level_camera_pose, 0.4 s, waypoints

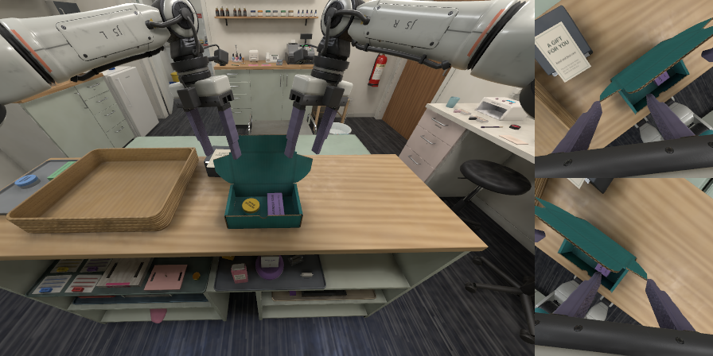R 94 251 397, -15 98 -8, 87 17 46, 80. L -118 251 391, 16 98 -8, 89 -18 -43, 81. Base. Head 0 41. Camera 447, 0 66 75, 100 0 0
R524563349485598492587517546080 L471563348516598492589482457081 B500500500 E500500

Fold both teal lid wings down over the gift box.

R520572354485598492587517547080 L474572352515599493589483457078
